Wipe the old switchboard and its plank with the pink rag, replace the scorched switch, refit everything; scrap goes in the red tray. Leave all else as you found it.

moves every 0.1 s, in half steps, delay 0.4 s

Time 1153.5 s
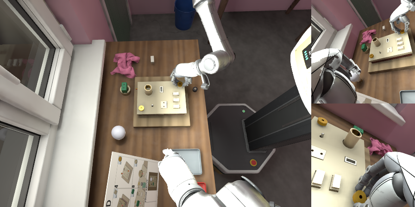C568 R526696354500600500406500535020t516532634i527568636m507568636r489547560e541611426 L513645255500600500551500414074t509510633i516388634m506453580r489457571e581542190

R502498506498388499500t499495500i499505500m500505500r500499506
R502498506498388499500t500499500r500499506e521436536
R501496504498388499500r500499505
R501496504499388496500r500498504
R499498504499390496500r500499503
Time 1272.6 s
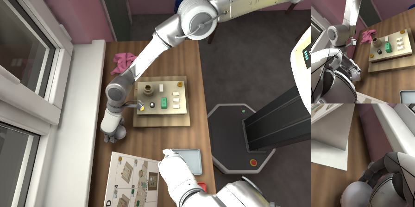C568 R456696296500600500451500413051t513516634i526584635m507583635r489547560e530604362 L513645255500600500551500414074t509510633i516388634m506453580r489457571e581542190

R553454582t501519497
R555456582t501519497
R555456582499502498500t501519497
R553456582t501519497
R553458582t501519497
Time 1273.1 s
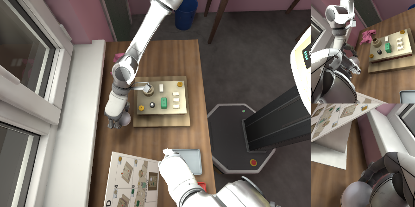C568 R464680309498600500451500413051t513516634i526584635m507583635r489547560e527581383 L513645255500600500551500414074t509510633i516388634m506453580r489457571e581542190

R553458582t501519497
R553462582t501519497
R546486572t500519497
R536512558t500519497
R521516536t500519497
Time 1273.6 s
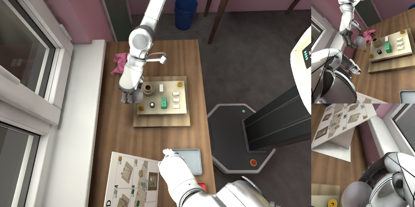C568 R478668330498600500450499413051t513516634i526584635m507583635r489547560e532565407 L513645255500600500551500414074t509510633i516388634m506453580r489457571e581542190

Rt500519497
R504500501t500519497
Rt500519497
Rt500519497
Rt500519497
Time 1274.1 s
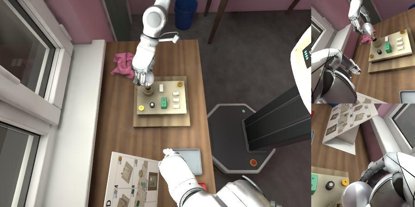C568 R488666346499600500450499413051t513516634i526584635m507583635r489547560e540561423 L513645255500600500551500414074t509510633i516388634m506453580r489457571e581542190

R501498502t500519497
Rt500519497
R500500500t500519497
Rt500519497
Rt500519497
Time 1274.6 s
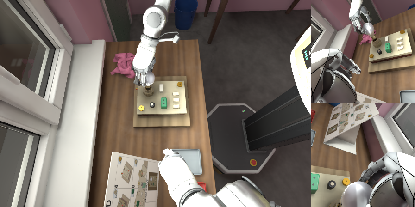C568 R488666346499600500450500413051t513516634i526584635m507583635r489547560e540561423 L513645255500600500551500414074t509510633i516388634m506453580r489457571e581542190

Rt500519497
Rt500519497
Rt500519497m500492499
Rt500519497
Rt500519497
Rt500519497m500491498
Rt500519497
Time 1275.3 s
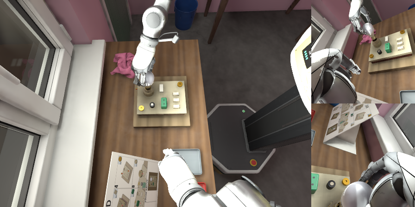C568 R488666346499600500450500413051t513516634i526584635m507583635r489547560e540561423 L513645255500600500551500414074t509510633i516388634m506453580r489457571e581542190

Rt500519497
Rt500519497
Rt500519497
Rt500519497
Rt500519497
Rt500519497
Rt500519497
Rt500519497
Rt500519497
Rt500519497
Rt500519497
Rt500519497
Rt500519497
Rt500519497
Rt500519497
Rt500519497
Rt500519497
Rt500519497
Rt500519497
Rt500519497
Rt500519497
Rt500519497
Rt500519497
Rt500519497
Rt500519497
Rt500519497
Rt500519497
Rt500519497
Rt500519497
Rt500519497
Rt500519497
Rt500519497
Rt500519497
Rt500519497
Rt500519497
Rt500519497
Rt500519497
Rt500519497
Rt500519497
Rt500519497
Rt500519497
Rt500519497
Rt500519497
Rt500519497
Rt500519497
Rt500519497
Rt500519497
Rt500519497
Rt500519497
Rt500519497
Rt500519497
Rt500519497
Rt500519497
Rt500519497
Rt500519497
Rt500519497
Rt500519497
R502498501500496500500t500519497
R502498501500484500500t500519497
R502498501499474498500t500519497
R500496500499470498500t500519497
R500498500500468500500t500519497
R500498500500468500500t500519497
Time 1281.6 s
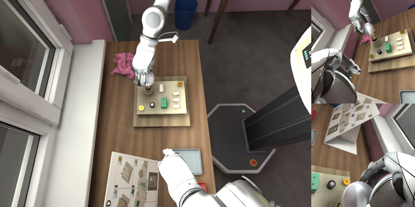C568 R488666346499600500453500412051t513516634i526584635m507583636r489547560e539561423 L513645255500600500551500414074t509510633i516388634m506453580r489457571e581542190

R502496499499468498500t500519497
R502496499499468498500t500519497e489528491
R500498500500472500500t500519497
R501500502500484500500t500519497
R502498501t500519497
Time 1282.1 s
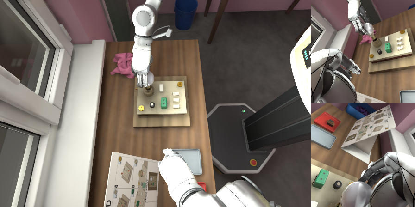C568 R487666346500600500480500402051t513516634i526584635m507583636r489547560e538565423 L513645255500600500551500414074t509510633i516388634m506453580r489457571e581542190

Rt500519497
Rt500519497
Rt500519497
Rt499519497
Rt499519497
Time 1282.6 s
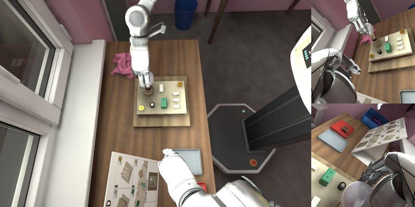C568 R487666346500600500496500400051t513516634i526584635m507583636r489547560e537569422 L513645255500600500551500414074t509510633i516388634m506453580r489457571e580542190

Rt499519497
Rt499519497
Rt499519497
Rt499519497
Rt499519497
Rt499519497
Rt499519497
Rt499519497
Rt499519497
Rt499519497
Rt499519497
Rt499519497
Rt499519497
Rt499519497
Rt499519497
Rt499519497
Rt499519497
Rt499519497
Rt499519497
Rt499519497
Rt499519497
Rt499519497
Rt499519497
Rt499519497
Rt499519497
Rt499519497
Rt499519497
Rt499519497
Rt499519497
Rt499519497
Rt499519497
Rt499519497
Rt499519497
Rt499519497
Rt499519497
Rt499519497
Rt499519497
Rt499519497
Rt499519497
Rt499519497
Rt499519497
Rt499519497
Rt499519497
Rt499519497
Rt499519497m500491497
Rt499519497
Rt499519497
Rt499518497m500491498
Rt499519497
Rt499519497
Rt499519497
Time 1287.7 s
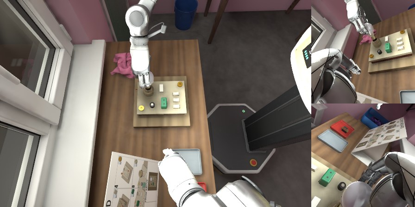C568 R487666346500600500496500400051t513516634i526584635m507583635r489547560e537569422 L513645255500600500551500414074t509510633i516388634m506453580r489457571e580542190

Rt500519497
Rt500519497
Rt500519497
R502498501500502500500t500519497
R502498501500512500500t500519497
R502500501500524500500t500519497
R502500501500530500500t500519497
R502498501500532500500t500519497
R502498501501532502500t500519497
R502500501499530502500t500519497
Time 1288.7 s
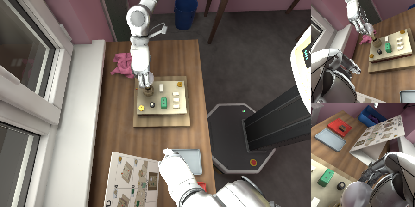C568 R487666346501600500490500401051t513516634i526584635m507583635r489547560e537569422 L513645255500600500551500414074t509510633i516388634m506453580r489457571e580542190

R504500501499530502500t500519497
R505500503500530500500t500519497
R502498501500530500500t500519497
R502500501501530502500t500519497
R502504501501520502500t500519497
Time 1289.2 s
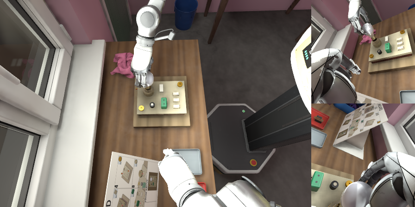C568 R487667346500600500461500408051t513516634i526584635m507583635r489547560e539564423 L513645255500600500551500414074t509510633i516388634m506453580r489457571e580542190

R502506501t500519497
R502510501t500519497
R502510501t500519497
R502508501t500519497
R502508501t500519497
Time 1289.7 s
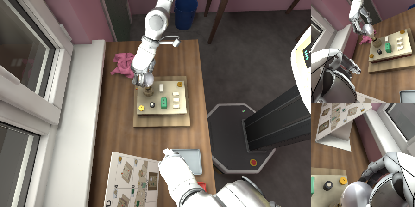C568 R487667346500600500441500419051t513516634i526584635m507583635r489547560e539560421 L513645255500600500551500414074t509510633i516388634m506453580r489457571e580542190

R502508501t500519497
R502510501t500518497
R502510499t500518497
R502510499t500519497
R502510501t500519497
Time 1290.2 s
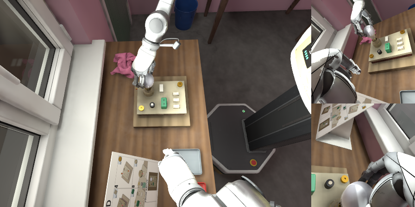C568 R487670346500600500441500419051t513516634i526584635m507583635r489547560e538562421 L513645255500600500551500414074t509510633i516388634m506453580r489457571e580542190

R502510501t500519497
Rt500519497
Rt500519497
Rt500519497
Rt500518497
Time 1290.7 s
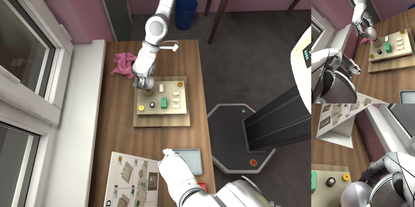C568 R487674346500600500441500419051t513516634i526584635m507583635r489547560e538565421 L513645255500600500551500414074t509510633i516388634m506453580r489457571e580542190

Rt500519497
Rt500519497
Rt500518497
Rt500518497
R504500501500518500500t500518497
R504500501498546501500t501519497
R504498499498564501500t501519497
R504498499500570500500t501519497e488480458
R504498501501566502500t501519498e489498470
R504498501501558502500t501519497e491514484
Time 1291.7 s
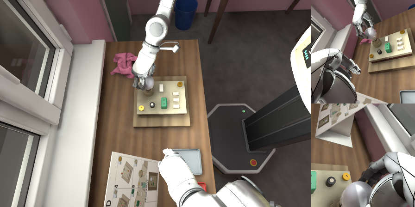C568 R487674346500600500437500422051t513516634i526584636m507583635r489547560e537565420 L513645255500600500551500414074t509510633i516388634m506453580r489457571e580542190

R504496501502540501500t501519497e493522496
R504492499502518501500t501519497
R504492499t501519497
Rt501519498
Rt501518497
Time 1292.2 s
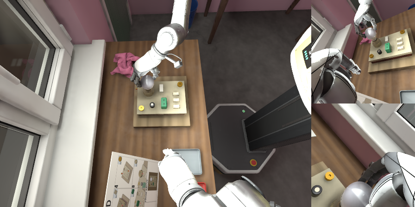C568 R487674346500600499405500470051t513516634i526584636m507583635r489547560e535562414 L513645255500600500551500414074t509510633i516388634m506453580r489457571e581542190

Rt501518497
Rt501518497i498490498
Rt501518497
Rt501518497
Rt501518497
Rt501518497
Rt501518497
Rt501518497
Rt501518497
Rt501518497
Rt501518497
Rt501518497
Rt501518497
Rt501518497
Rt501518497
Rt501518497
Rt502518497
Rt502518497
Rt502518497
Rt502518497
Rt502518497
Rt502518497
Rt502518497
Rt502518498
Rt502518498
Rt502518497
Rt502518497
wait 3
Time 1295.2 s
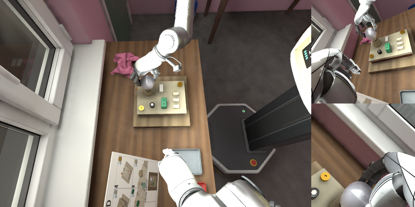C568 R487674346500600501403500477051t513517634i526584635m507583636r489547560e535563414 L513645255500600500551500414074t509510633i516388634m506453580r489457571e581542190

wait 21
R502496499t501510499i499494500m499495499e500512506
R502498499t500501500i500499500m500499500e501516510
Rt500499500i500501500m500501500e500514506
R504490499
R502452499t500499500i500501500m500501500e510476512
R501410502e522454525
R503392503500494500500t499497500i500504500m500504500r500499502e530434525
R506394507500488500500t499494500i500507500m500507500r500498505e534426517
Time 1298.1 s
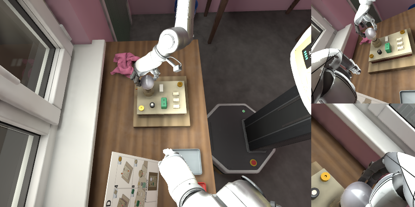C568 R488674346500600501403500477054t513515634i526586635m507585636r489547560e535565416 L513645255500600500551500414074t509510633i516388634m506453580r489457571e581542190

R510408528500484500500t499492500i499510500m500510500r500499506
R516426556499480498500t498490500i499511500m500511500r500499506e556458563
R525450580499476498500t498489500i500511500m500511500r500499505e566480583
R532472595500472500500t498489500i500511500m500511500r500498505e570500590
R533486601500472500500t498489499i500509500m500511499e574510589
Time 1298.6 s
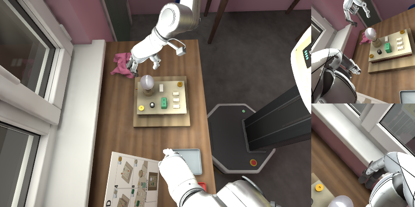C568 R488650347499600500404499472063t512511634i526591636m507590636r489545564e542552421 L513645255500600500551500414074t509510633i516388634m506453580r489457571e581542190

R534492603499474498500t499491498i500509499m500510499e576516584
R533496601499476498500t499494499e578518575
R533496601499476498500e579512563
R533496601502476499500e575506551
R531494601502474499500e571504542
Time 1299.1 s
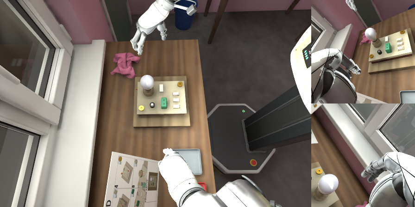C568 R495640369499600500413499450097t509494634i526608636m507607635r489543571e561547444 L513645255500600500551500414074t509510633i516388634m506453580r489457571e581542190

R532494603501474498500e566506535
R533496601501472498500
R534498594501468498500
R531502587501468498500
R526524574501472498500
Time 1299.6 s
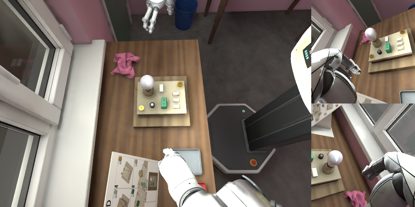C568 R503639397499600500428499431104t509490633i526612635m507612635r489543571e583550462 L513645255500600500551500414074t509510633i516388634m506453580r489457571e580542190

R521542557501480498500
R511532532501490498500
R505512509
hold
hold
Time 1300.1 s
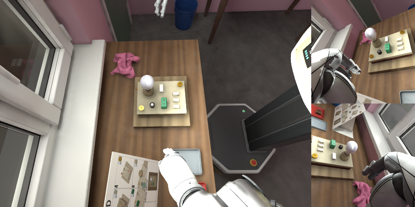C568 R511642420499600499448499414104t509490633i526612635m507612635r489543571e597555469 L513645255500600500551500414074t509510633i516388634m506453580r489457571e580542190

hold
hold
hold
R501498498
hold
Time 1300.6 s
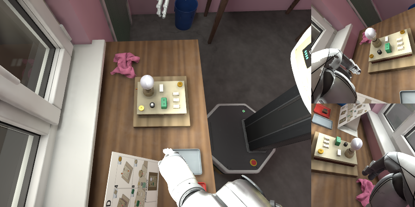C568 R512645422500600500451500413104t509490633i526612635m507612635r489543571e597556469 L513645255500600500551500414074t509510633i516388634m506453580r489457571e580542190

hold
hold
hold
hold
hold
hold
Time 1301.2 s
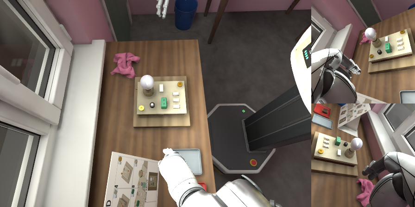C568 R511645422500600500451500413104t509490633i526612635m507612635r489543571e596556469 L513645255500600500551500414074t509510633i516388634m506453580r489457571e580542190

hold
hold
hold
hold
hold
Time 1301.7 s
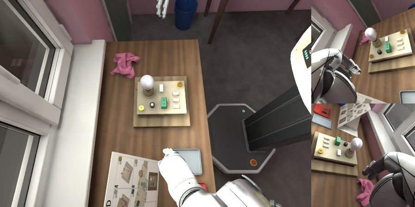C568 R511645422500600500451500413104t509490633i526612635m507612635r489543571e596556469 L513645255500600500551500414074t509510633i516388634m506453580r489457571e580542190

hold
hold
hold
hold
hold
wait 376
done
